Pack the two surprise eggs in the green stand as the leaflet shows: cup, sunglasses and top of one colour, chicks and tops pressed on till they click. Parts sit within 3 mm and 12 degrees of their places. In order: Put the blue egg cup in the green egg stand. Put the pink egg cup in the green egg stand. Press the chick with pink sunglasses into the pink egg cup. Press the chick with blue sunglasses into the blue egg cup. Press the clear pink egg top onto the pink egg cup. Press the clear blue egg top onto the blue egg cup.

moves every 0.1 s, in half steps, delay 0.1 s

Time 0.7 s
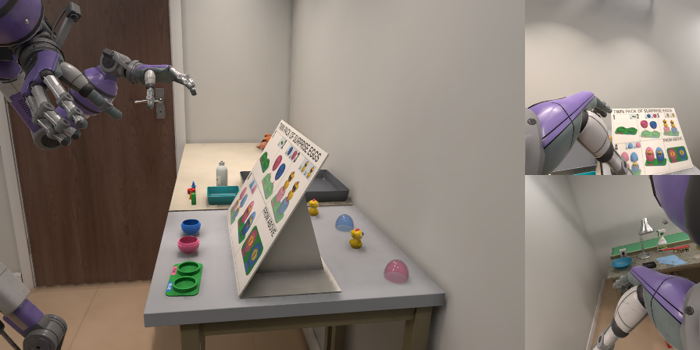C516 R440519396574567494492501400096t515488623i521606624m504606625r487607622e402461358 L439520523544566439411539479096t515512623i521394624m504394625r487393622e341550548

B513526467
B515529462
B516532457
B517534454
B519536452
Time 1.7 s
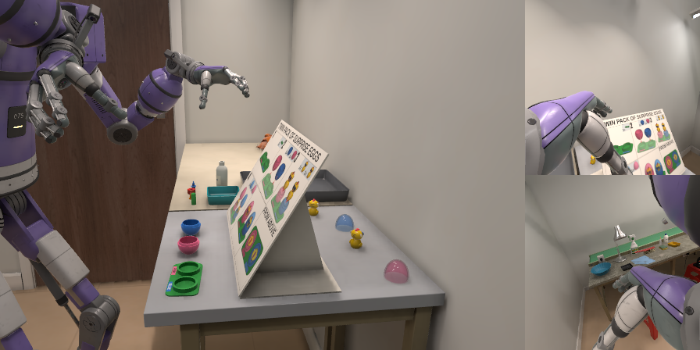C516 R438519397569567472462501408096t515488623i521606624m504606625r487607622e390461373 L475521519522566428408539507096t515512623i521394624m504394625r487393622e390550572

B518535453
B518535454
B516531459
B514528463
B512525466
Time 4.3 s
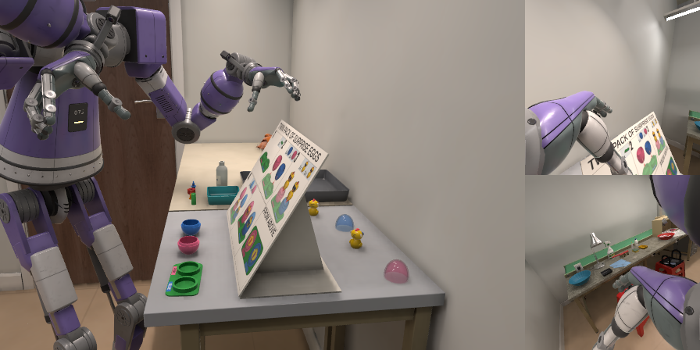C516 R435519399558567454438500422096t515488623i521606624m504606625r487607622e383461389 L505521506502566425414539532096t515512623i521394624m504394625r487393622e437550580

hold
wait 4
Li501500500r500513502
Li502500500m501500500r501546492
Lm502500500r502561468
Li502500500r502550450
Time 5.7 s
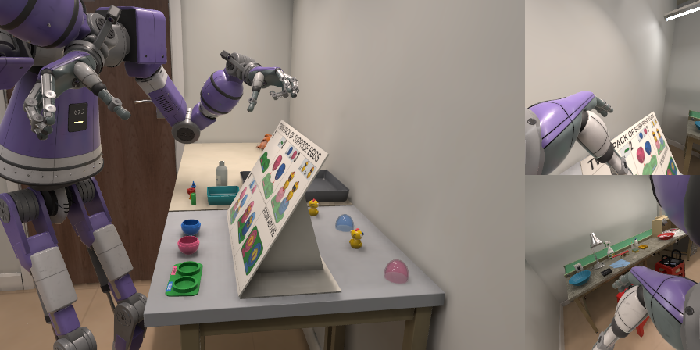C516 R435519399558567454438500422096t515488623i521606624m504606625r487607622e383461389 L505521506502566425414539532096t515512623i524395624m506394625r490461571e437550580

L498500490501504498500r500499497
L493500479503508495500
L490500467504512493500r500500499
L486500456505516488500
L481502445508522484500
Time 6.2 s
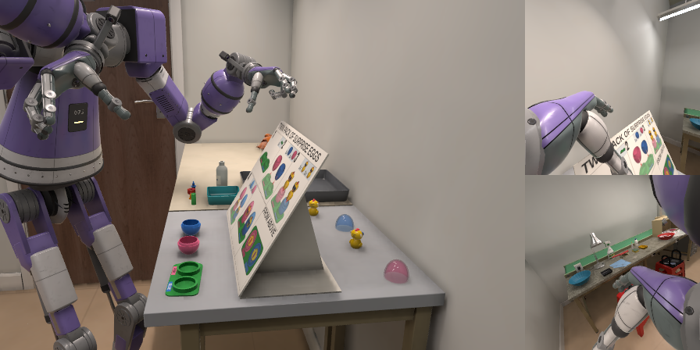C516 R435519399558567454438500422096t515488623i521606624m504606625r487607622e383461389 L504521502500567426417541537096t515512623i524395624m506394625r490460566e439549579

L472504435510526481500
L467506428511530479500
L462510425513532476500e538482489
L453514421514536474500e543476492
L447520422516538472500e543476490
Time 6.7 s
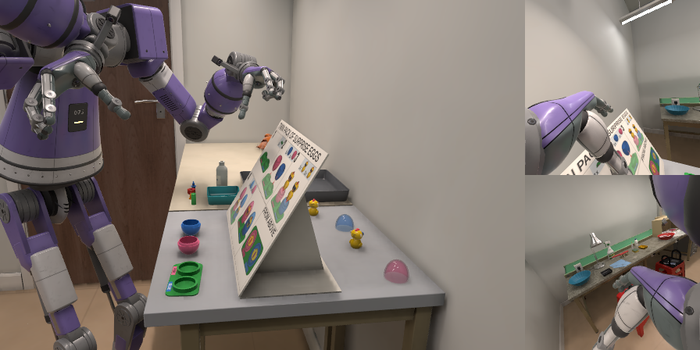C516 R435519399558567454438500422096t515488623i521606624m504606625r487607622e383461389 L496522485495575433437549560096t515512623i524395624m506394625r490460566e448546576

L444526427515540470500e542476486
L439534432517542467500e542472488
L437542441517542467500e541470490
L437548451517542467500e539468491
L436556462519542467500e537464493
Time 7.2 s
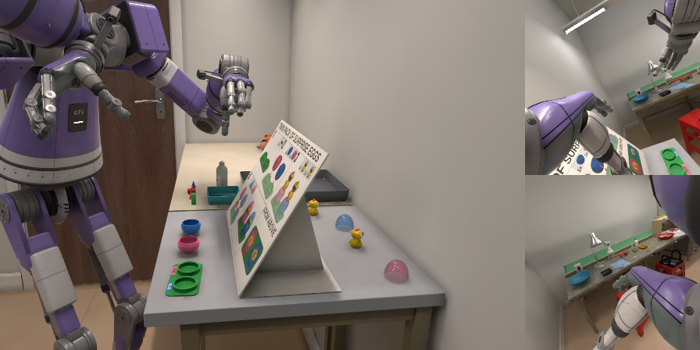C516 R435519399558567454438500422096t515488623i521606624m504606625r487607622e383461389 L481531467496585448478550583096t515512623i524395624m506394625r490460566e459539573

L441562475519542469500e536462496
L445566486517540469500e532462497
L452570497518538471500e529462499
L457570508518536473500e527462500
L463570517517536475500e523462503
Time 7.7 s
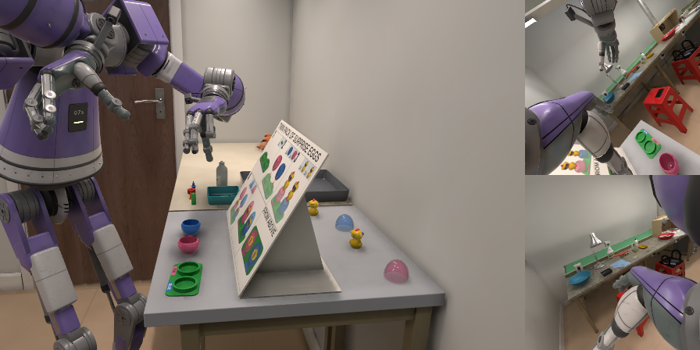C516 R435519399558567454438500422096t515488623i521606624m504606625r487607622e383461389 L466548461506593463523535591096t515512623i524395624m506394625r490460566e468530572

L469568524515532478500e519466504
L476564528516530480500e517466504
L479560534514526482500e515468505
L486554536513524485500e512470507
L488550536511520487500e510476506
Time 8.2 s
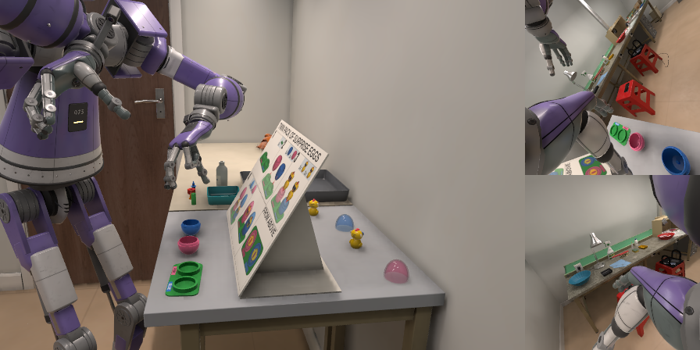C516 R435519399558567454438500422096t515488623i521606624m504606625r487607622e383461389 L459564467516595472552516584096t515512623i524395624m506394625r490460566e473521573

L491540533510518491500e507478504
L494532528509514494500e505482505
L497524523507510494500e505486503
L498520519505508495500e503490503
L498512511503504497500
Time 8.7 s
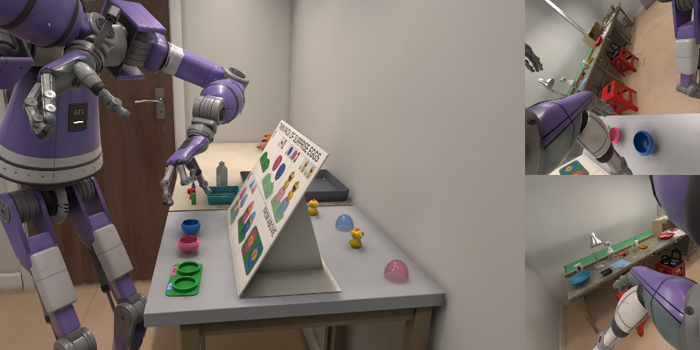C516 R435519399558567454438500422096t515488623i521606624m504606625r487607622e383461389 L457575476521595478566502575096t515512623i524395624m506394625r490460566e475516574

L499504504502502500500
hold
hold
L502522500
L502544501t500497501i500506501m500503500
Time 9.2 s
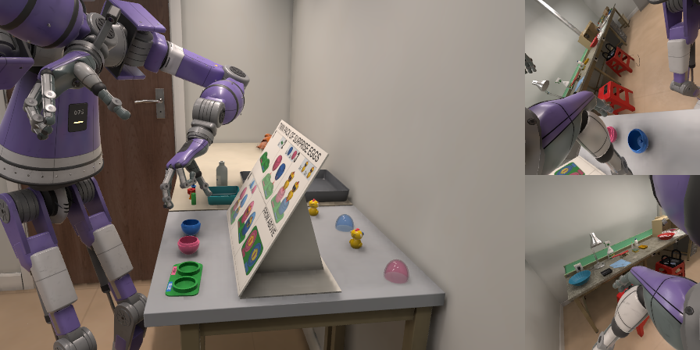C516 R435519399558567454438500422096t515488623i521606624m504606625r487607622e383461389 L456577478522595479568500573096t515512623i524395624m506394625r490460566e475515575

L502550501t500492501i500511501m500508500
L502542501t500488501i500514501m500512500
L500524500t500489500i500512500m500512500
L500508500500500498500t500489500i500504500m500512500
L500500500t500494500i500504500m500505500
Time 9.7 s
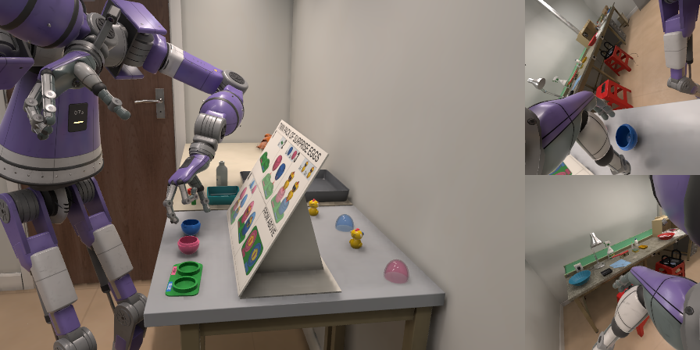C516 R435519399558567454438500422096t515488623i521606624m504606625r487607622e383461389 L457587478522595479568500573082t515502624i524408626m506404625r490460566e474519574

Lt500494500i500503500m500505500
Lt500495500i500502500m500502500
L500502500t500499500
L500518500t500494500i500503500m500503500
L500536500t500485499i499508500m500507499r500500497
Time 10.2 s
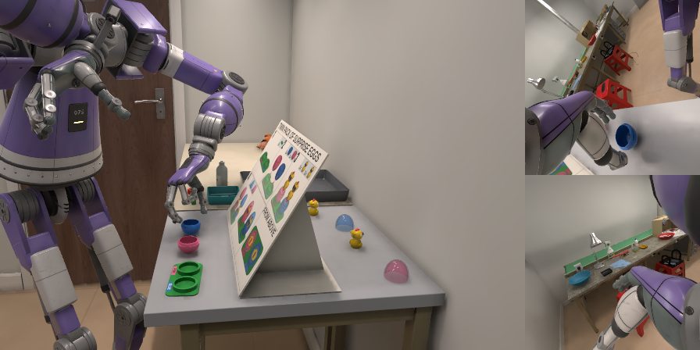C516 R435519399558567454438500422096t515488623i521606624m504606625r487607622e383461389 L457587478523595479568500573064t515492624i524413626m506413625r490460566e473519574

L500542500t500498500i500501500m500501500r501500500
L500534500t500505500r500500501
L498522500
hold
hold
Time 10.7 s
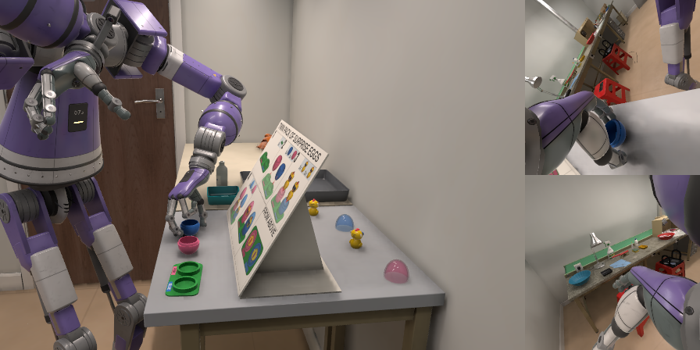C516 R435519399558567454438500422096t515488623i521606624m504606625r487607622e383461389 L457596478523595479568500573061t515491624i524415626m506415625r490460566e472523572

Lt500497500i500502500m501502500
Lt500491500i500507500m501508500
Lt500487500i500511500m500512500
Lt500488500i500512500m500512500
Lt500494500m500507500
Li500502499m500502499r500500499
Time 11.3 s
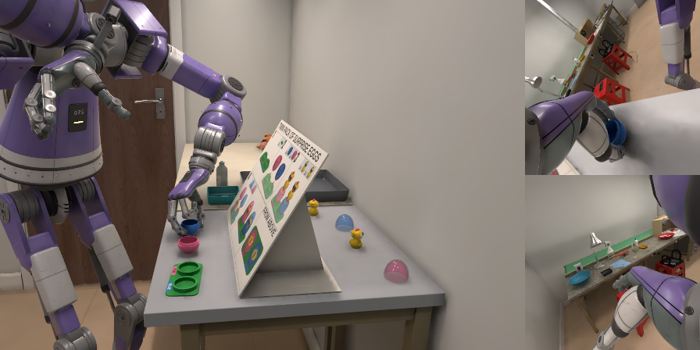C516 R435519399558567454438500422096t515488623i521606624m504606625r487607622e383461389 L457596478523595479568500573039t515480624i524426626m506426626r490460566e472523572

Lt501491498i499503499m500503498r500500497
Lt501486497i499505499m500505498
Lr500500497
Lt500487498i499508499m500507499r500500497
hold
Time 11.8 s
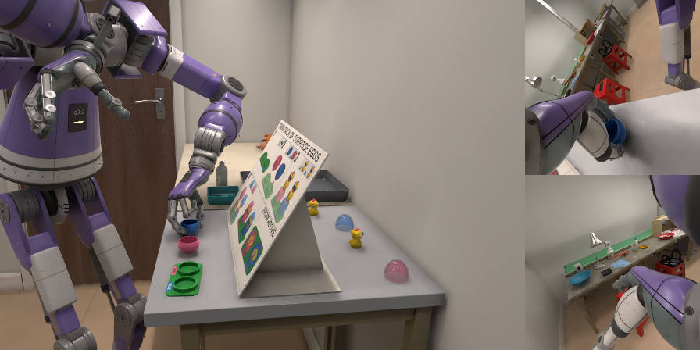C516 R435519399558567454438500422096t515488623i521606624m504606625r487607622e383461389 L457596478523595479568500573037t516478624i524426625m507427625r490460563e472523572

Lr500500497
Lr500499497
L500496500
L500472500t501486497r500499497
L501444496
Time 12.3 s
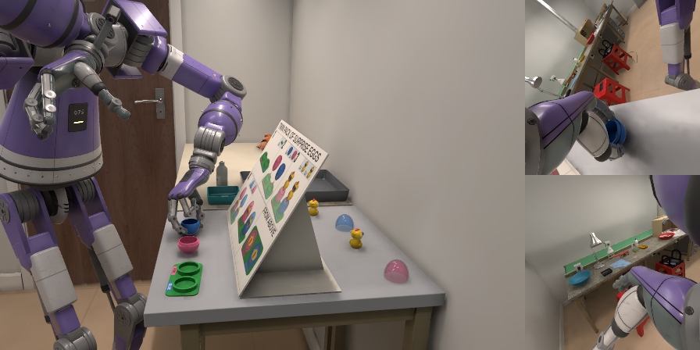C516 R435519399558567454438500422096t515488623i521606624m504606625r487607622e383461389 L457595478523595479568500573037t515479624i523427625m507428625r490459558e472523572

L504430472500504500500
L508432445502508501500r500499499e530480452
L511452417502512501500e535492420
L515476398500514500500e530504399
L515494390500516500500
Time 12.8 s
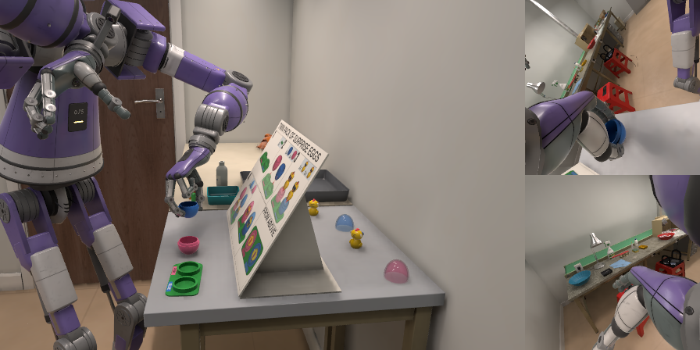C516 R435519399558567454438500422096t515488623i521606624m504606625r487607622e383461389 L458580467521595479572500570037t515479624i523427625m507428625r490458556e478518564

L517496387500516500500
L515498390500516500500
L515498390498516500500
L514502392498516499500
L513504396500514498500
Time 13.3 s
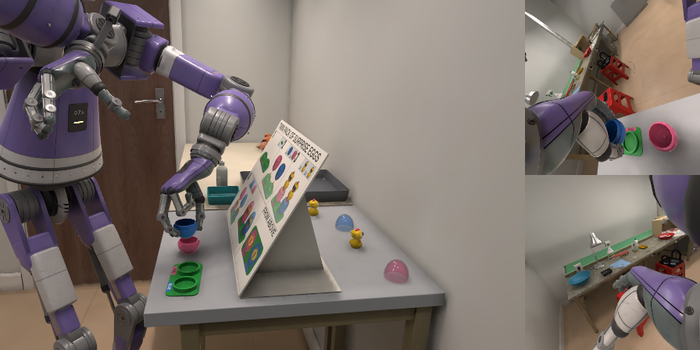C516 R435519399558567454438500422096t515488623i521606624m504606625r487607622e383461389 L463579435517596475582500557037t515479624i523427625m507428625r490457556e480521533

L512512411500512498500
L511522425500510500500
L508536457500506500500
L505542485
L502532500
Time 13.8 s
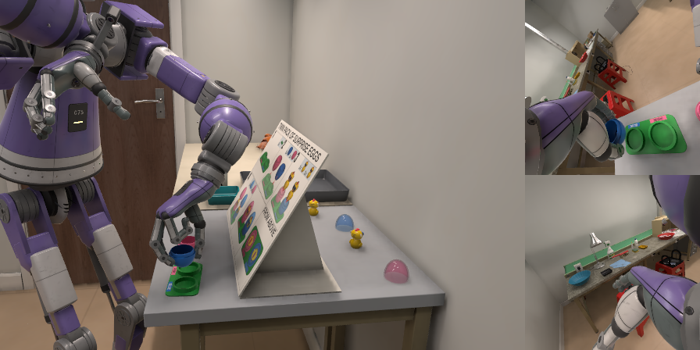C516 R435519399558567454438500422096t515488623i521606624m504606625r487607622e383461389 L465585416514596474587500549037t515479624i523427625m507428625r490457556e471523509

hold
hold
hold
L503514503
L503526505498500499500
L501530504
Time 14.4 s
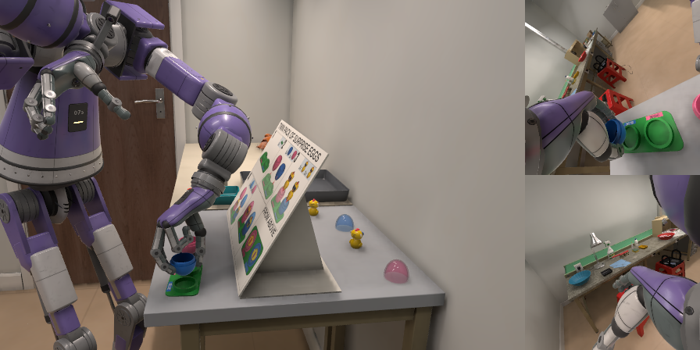C516 R435519399558567454438500422096t515488623i521606624m504606625r487607622e383461389 L465589417515595474587500549037t515479624i523427625m507428625r490457556e469525508

L502524501
L500520500
L500512500
L500506500
hold
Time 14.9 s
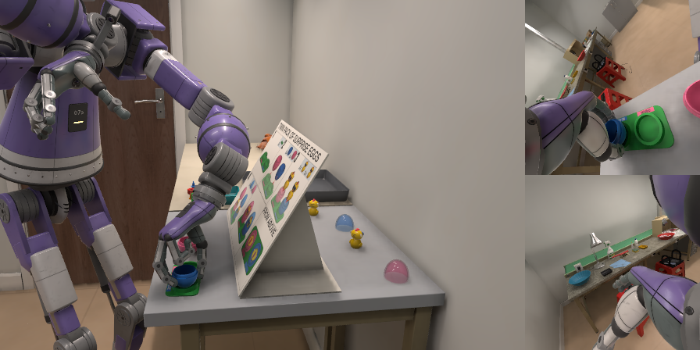C516 R435519399558567454438500422096t515488623i521606624m504606625r487607622e383461389 L465595417515595473587500549037t515479624i523427625m507428625r490457556e467528508

hold
Lt500493499i500504499m500503499
Lt499500500i500501500m500501500
Lt500501500i500499500m500499500
Lt500501500i500498500m500498500
Lt500501500i500497500m500497500
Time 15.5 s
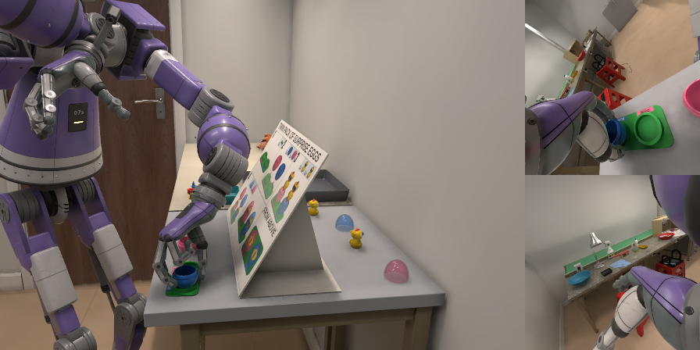C516 R435519399558567454438500422096t515488623i521606624m504606625r487607622e383461389 L465595417515595473587500549040t515481624i524426625m507427625r490457556e467528508

Lt500502500i500497500m500497500
Lt500507500i500492500m500493500r500501504
Li500495500r500501505
Lr500501505
Lr500501505
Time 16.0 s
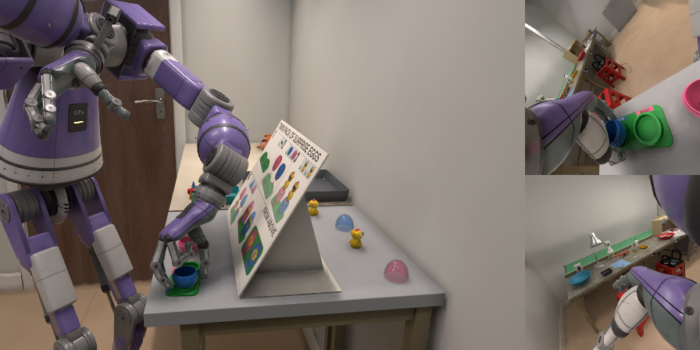C516 R435519399558567454438500422096t515488623i521606624m504606625r487607622e383461389 L465595417515595473587500549053t515487624i524419625m507419625r490459560e467528508

Lr500501505
hold
hold
L500474500e514482505
L499450506e526472516
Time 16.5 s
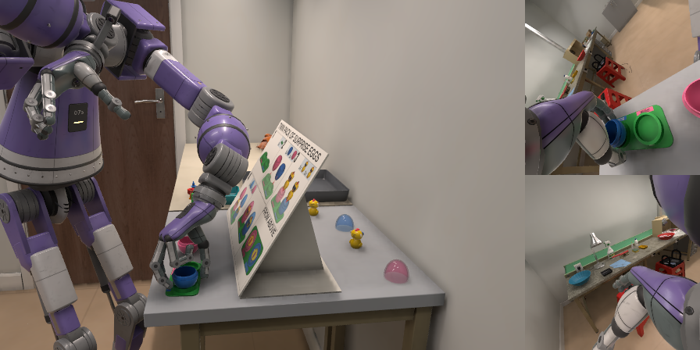C516 R435519399558567454438500422096t515488623i521606624m504606625r487607622e383461389 L465595417515595473587500549055t515488624i524419625m507418625r490460566e467528508

L497444531e538474547
L490458562t500503500i500497500m500497500
L489470585t500504500i500496500m500496500
L487486595
L485498592
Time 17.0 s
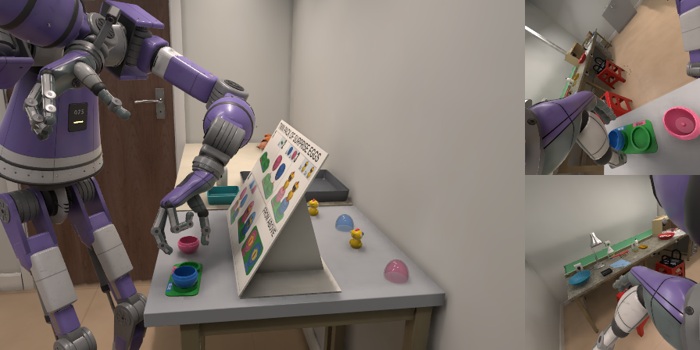C516 R435519399558567454438500422096t515488623i521606624m504606625r487607622e383461389 L464583428516595473587500549059t515490624i524416625m507416625r490460566e476523522

L485502586
L489506576502500501500
L493510565e505494558
L492518545
L496524526
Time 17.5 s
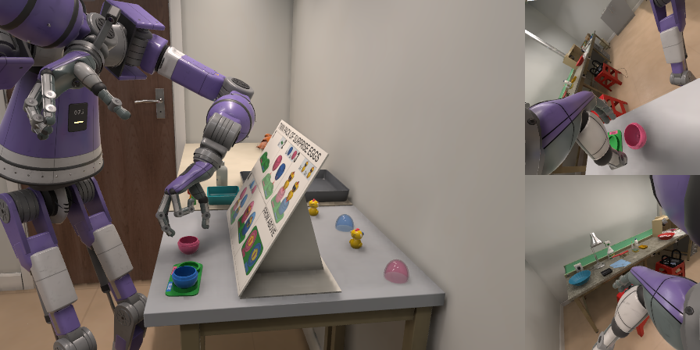C516 R435519399558567454438500422096t515488623i521606624m504606625r487607622e383461389 L461584451516595474587500550062t515492624i524415625m507415625r490460566e479523543

L498518511
hold
hold
hold
L498518499
L498538499
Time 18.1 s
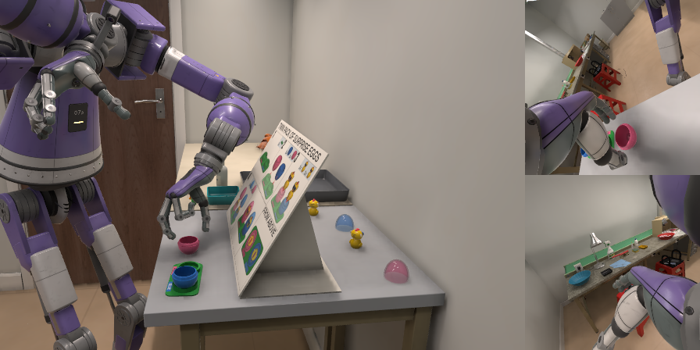C516 R435519399558567454438500422096t515488623i521606624m504606625r487607622e383461389 L460587453515595474587500549062t515492624i524415625m507415625r490460566e479524546

L500542500
L502534500
L500520500
hold
hold
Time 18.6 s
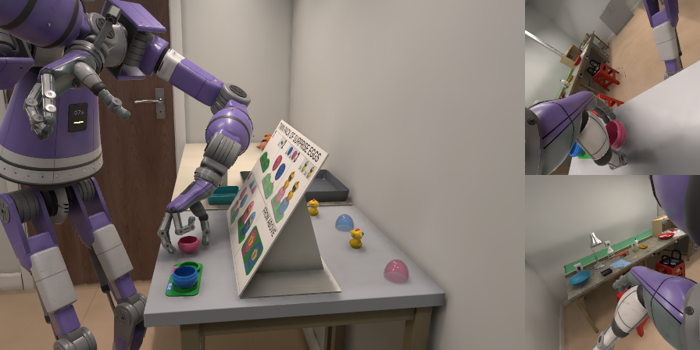C516 R435519399558567454438500422096t515488623i521606624m504606625r487607622e383461389 L460596453515595474587500549062t515492624i524415625m507415625r490460566e477528545

Lt500497500i500503500m500503500
Lt500491500i500508500m500509500
Lt500488500i500512500m500512500
Lt500489500i500512500m500512500
Lt500490500i500505500m500505500
Lt500502500i500502500m500506500
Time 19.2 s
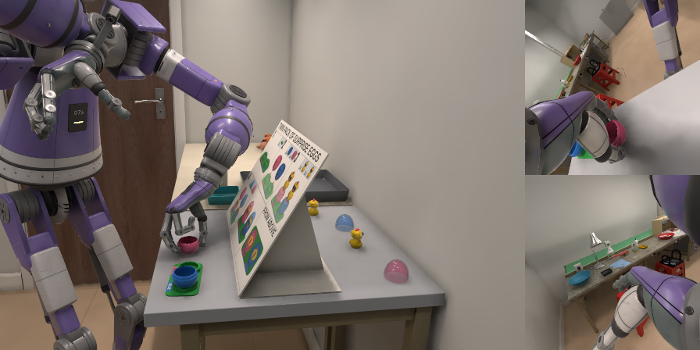C516 R435519399558567454438500422096t515488623i521606624m504606625r487607622e383461389 L460596453515595474587500549041t515481625i524426626m507426626r490460566e477528545

Lt501497499i500503499m500502499
Lt501492498i499506499m499505498r500500498
Lt501486497i499506499r500500497
Lt500490498i499504499m500503499
Lt500489498i500506499m500505499r500500497
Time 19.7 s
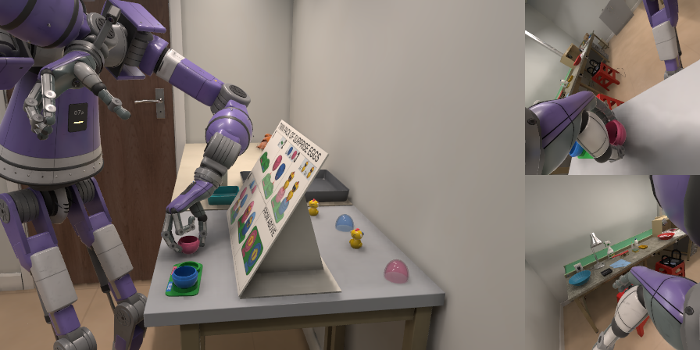C516 R435519399558567454438500422096t515488623i521606624m504606625r487607622e383461389 L460596453515595474587500549038t515481624i523428625m506428625r490460564e477528545

Lr500500497
hold
L500496500i499507499r500499497
L500478500
L501456496t501488499m500506499r500499497
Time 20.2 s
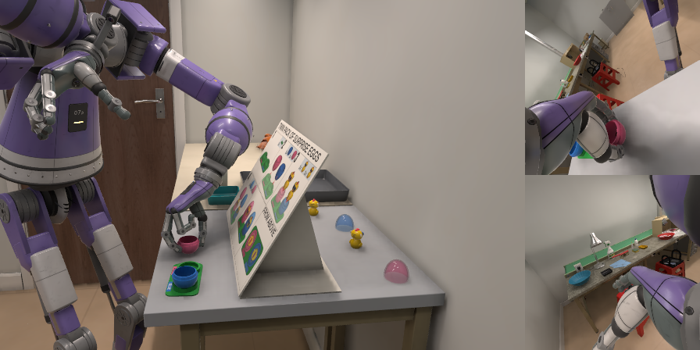C516 R435519399558567454438500422096t515488623i521606624m504606625r487607622e383461389 L460595453515595474587500549037t515480624i524428625m506428625r490459560e477528545

L505442476t501488498
L508444455500498500500r500499498
L510464438500496500500t501487498m500506498e508482445
L512486429500494500500r500499499
L513502433
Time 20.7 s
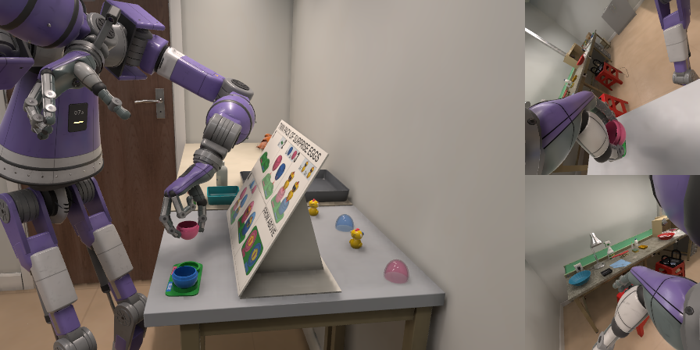C516 R435519399558567454438500422096t515488623i521606624m504606625r487607622e383461389 L461584447516595474586500550037t515480624i524428625m506428626r490458557e479523539

L510508444500496500500t501486497i499508498
L506518464t501485497
L504526481
L503522495i499507499m500506498
hold
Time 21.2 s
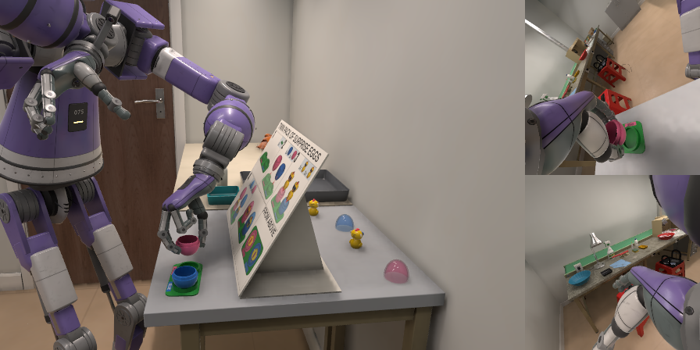C516 R435519399558567454438500422096t515488623i521606624m504606625r487607622e383461389 L464586433516595475585500553037t515480624i524429625m506429625r490457556e476525526

L500500500
hold
L498502500
L498514499500500498500
L500526498501500496500
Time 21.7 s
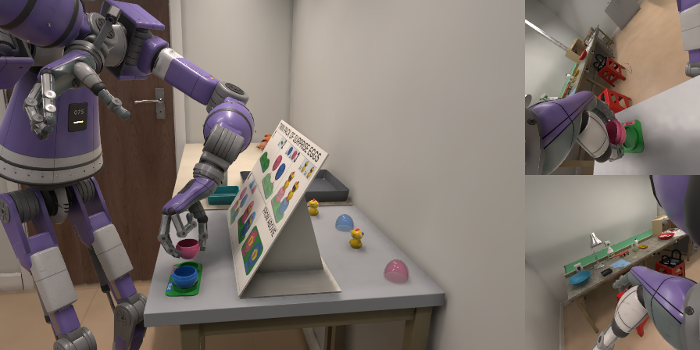C516 R435519399558567454438500422096t515488623i521606624m504606625r487607622e383461389 L464588432516595474585500553037t515480624i524428625m506429625r490457556e476525526

L500528498
L500524500
L498520500
L500512500
L500506500
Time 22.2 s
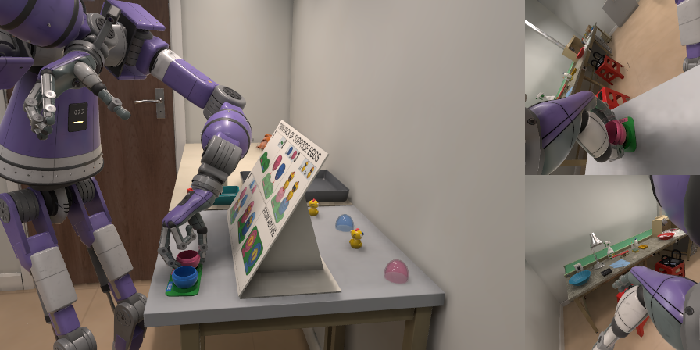C516 R435519399558567454438500422096t515488623i521606624m504606625r487607622e383461389 L464594432518595475585498553037t515480624i524428625m506429625r490457556e474528525

hold
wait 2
Lt501493499i500504499m500503499
Lt500501500i500501500m500501500
Li500499500m500499500
Lt500501500i500498500m500498500
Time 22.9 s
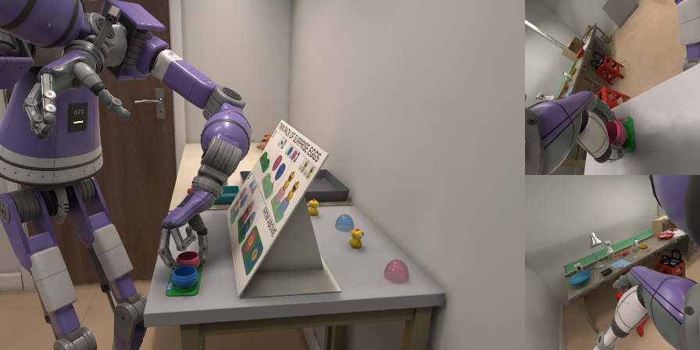C516 R435519399558567454438500422096t515488623i521606624m504606625r487607622e383461389 L464595432518595475585498553038t515481624i524428625m506428625r490457556e474528525

Lt500501500i500497500m500497500
Lt500502500i500497500m500497500
Lt500507500i500492500m500492500r500501504
Lt500505500i500494500r500502506
Lm500495500r500503507
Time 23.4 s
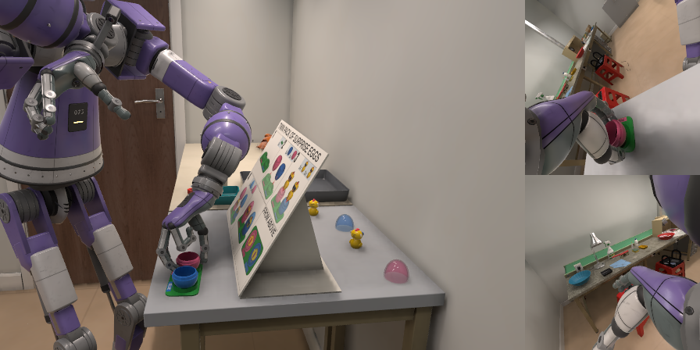C516 R435519399558567454438500422096t515488623i521606624m504606625r487607622e383461389 L464595432518595475585498553050t514486624i524421626m507421625r490458558e474528525

Lr500501505
Lr500500504
hold
Lr500500502
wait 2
L502472500500496500500
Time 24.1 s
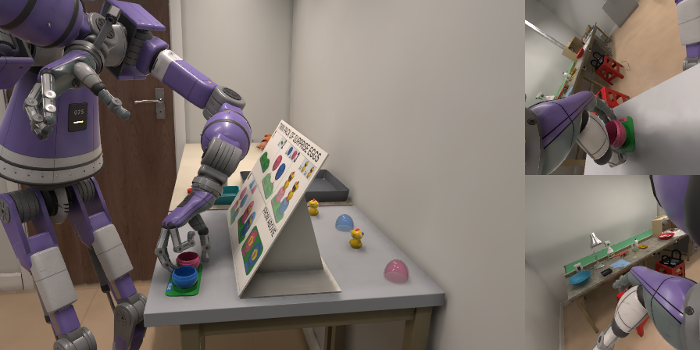C516 R435519399558567454438500422096t515488623i521606624m504606625r487607622e383461389 L464595432518595475585498553054t514488624i524419626m507419625r490460566e474528525

L504440501500492500500e524468515
L512414507500486500500e532454523
L519404518502482501500t501497500i500503500m500503500e532450531
L530404532502478501500i500502500m500502500e529448545
L538412547504476501500t501492499i500504499m500504499r500500498
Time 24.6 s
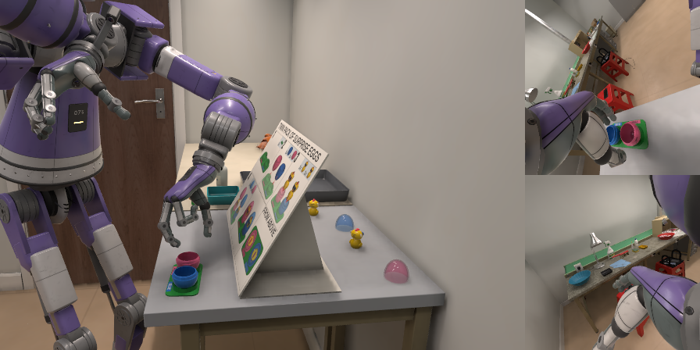C516 R435519399558567454438500422096t515488623i521606624m504606625r487607622e383461389 L466579434520595477579498561054t515488624i524419626m507419625r490460566e480520529

L544422555505476503500t500499500i500501500m500501500r500501500
L549426560505476505500t500495500i500503500m500503500r500500499
L552426564505474505500t500501500i500500501m500501500r500500501
L552428566507474504500t500501500
L552430566507474503500i500499500
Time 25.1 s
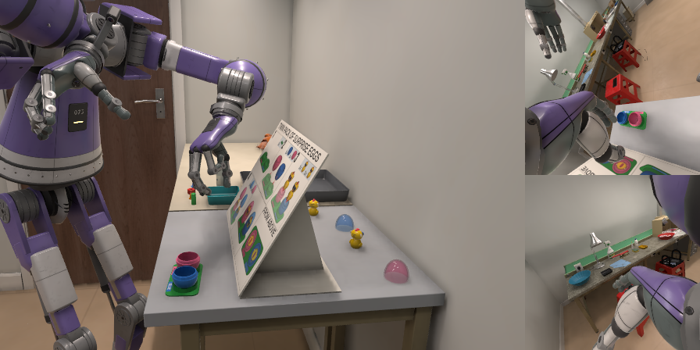C516 R435519399558567454438500422096t515488623i521606624m504606625r487607622e383461389 L478558449522596485564497577044t515482624i524423625m506423625r490460565e485508546

L552428566507474503500e501452557
L552430564505474505500e499454556
L552430564505474505500e495458550
L552430566505474505500
L554428565505476505500
